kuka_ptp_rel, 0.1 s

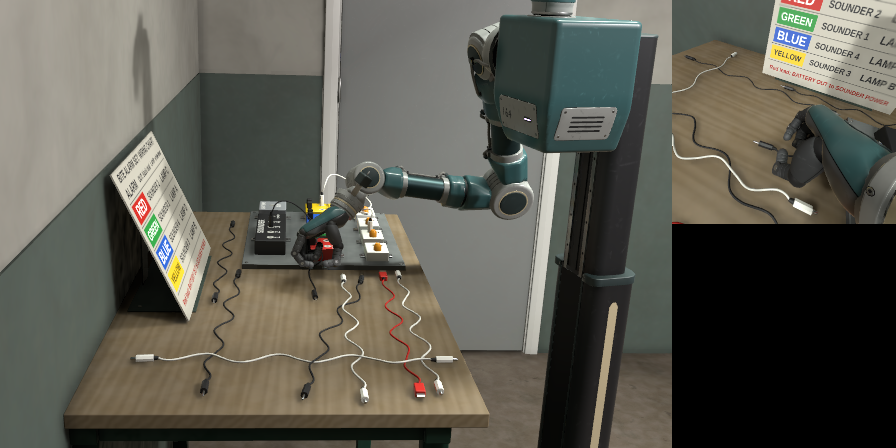R joints -21 17 13 117 42 -59 10, 399 -209 33, 7 46 -88, 99 -15 0, 6, tips 18 31 106, 18 62 107, 6 43 73, -10 40 65, -21 39 59. Torso joints 809. Base. Camera 774 1261 591, -26 -92 -29, -97 26 3

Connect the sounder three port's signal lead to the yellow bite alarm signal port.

PTP_REL {A1 -0.05, A2 -0.10, A3 -0.09, A4 -0.14, A5 -0.06, A6 0.20, A7 -0.12}
GRIP(8.9)
SET_little({little_x -0.9, little_y 0.0, little_z 0.0})
